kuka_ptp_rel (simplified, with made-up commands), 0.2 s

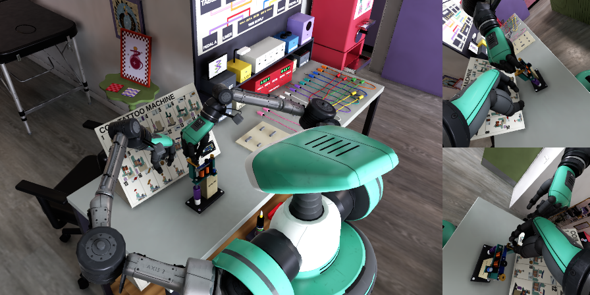R joints 91 48 -68 103 108 -73 -25, 464 -74 1111, 1 4 -100, 19 98 4, 0, tips 5 39 124, 26 55 125, 6 44 72, -10 41 64, -21 41 57. L joints 110 38 -87 89 122 -71 -34, 488 36 1141, 0 0 -100, -9 100 0, 12, tips 15 -28 124, 15 -66 126, 7 -43 74, -10 -41 66, -21 -39 59. Torso joints 274. Base. Camera -223 566 1950, 51 -56 -65, -74 -67 0

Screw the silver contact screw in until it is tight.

R: SET_thumb({thumb_x 0.5, thumb_y -3.0, thumb_z 0.9})
R: SET_index({index_x -0.3, index_y 1.7, index_z 0.8})
L: GRIP(12.2)
